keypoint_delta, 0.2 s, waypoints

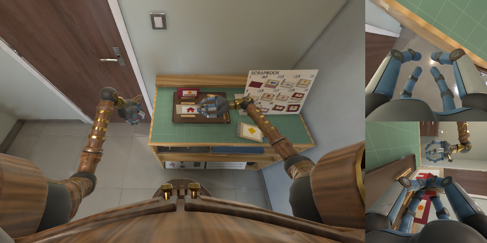R 107 741 517, -98 21 1, -15 -69 71, 3, tips 0 -11 178, 11 -1 177, -1 11 178, -12 1 177. L -296 815 502, 24 96 14, 94 -20 -27, 40, tips 0 30 179, 30 0 179, 0 -29 179, -30 0 179. Base. Camera 849, 0 87 50, 100 0 0

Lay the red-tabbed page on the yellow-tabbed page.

R500488500500496503501503497t500522485i471503479m501467475r531496478 L500500500504499499496501501i500500500m500500500r499500500 B500500500
